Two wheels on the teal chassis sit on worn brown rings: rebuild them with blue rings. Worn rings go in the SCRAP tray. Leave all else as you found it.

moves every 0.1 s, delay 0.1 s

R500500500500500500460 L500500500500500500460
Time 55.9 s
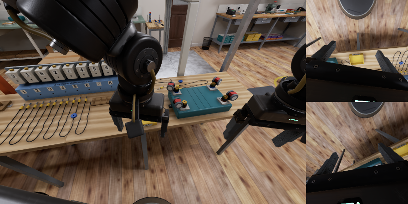C544 R565572290500600500401500517110e626500276 L493574298500600500401500517110e433481310

R502504507500502500460e500500500 L504504505500495500460
R506511519500506500460e499499500 L510511514500488500460
R511518534500511500460e497498501 L516519523500477500460
R514523544500516500460e495497504 L521525529500466500460
R516526549500520500460e491497507 L522526531500459500460
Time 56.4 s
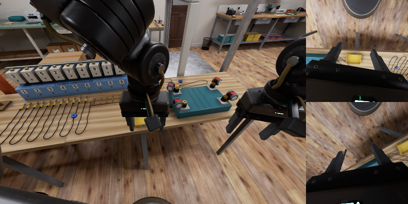C544 R568578301500600499405500530062e625499277 L499581306500600500401500488063e440486315

R516526550501523500472e488498510 L521525530500457500472
R516525550501525500500e490506516 L519522527501457500500
R516525550501527500500e492515522 L518521525501456500500
R516526550501528500500e492521525 L518521525501457500500
R516528551501528500500 L519522526500456499500
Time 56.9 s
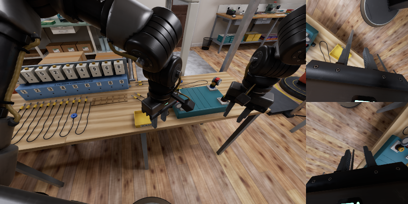C544 R576591326500600499426500567034e620504286 L508592319499600500436499424035e451497323

R515527551501527500500 L519522526500457499500
R515526550500526500500 L518522527501457500500
R515526549500524500500 L520524528501457500500
R515527549501521500500 L522526530501458500500
R513523543501516499500 L520523528500467500500
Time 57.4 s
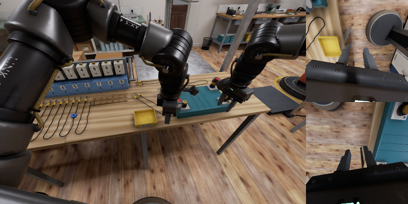C544 R584604350499600499460501592034e613516299 L518604333500600500504500400035e461510329

R510518534501512499500 L516519523500477500500
R505510520501506500500 L509511513501487499500
R501504508501503500500 L504504504
hold
hold
